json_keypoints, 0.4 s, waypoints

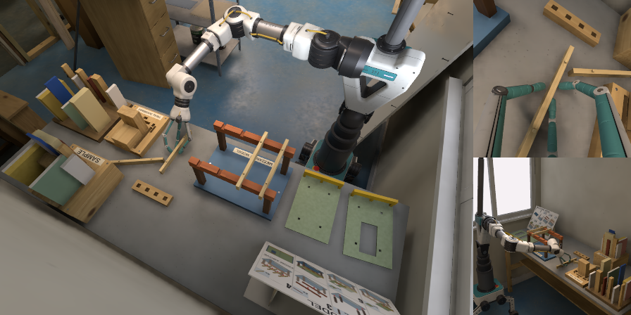R 560 -620 21, 58 4 -81, 7 -100 0, 30, tips 0 -22 200, 19 10 199, -18 11 200. Base. Camera 918 -46 927, -43 -30 -85, -51 86 -5
{"arm": {"points": [489.6, -625.0, 118.6, 557.8, -595.2, 21.2, 561.3, -644.8, 21.2], "thumb": [0.0, -21.6, 199.8], "index": [18.7, 10.4, 199.3], "middle": [-17.8, 10.7, 199.6]}, "base": [0.0, 0.0, 0.000]}

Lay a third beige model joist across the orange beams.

{"arm": {"points": [489.9, -624.9, 117.9, 558.6, -602.8, 20.5, 561.0, -637.1, 20.5], "thumb": [0.0, -11.7, 199.8], "index": [12.8, 7.4, 199.3], "middle": [-10.5, 6.1, 199.7]}, "base": [0.0, -0.1, 0.000]}
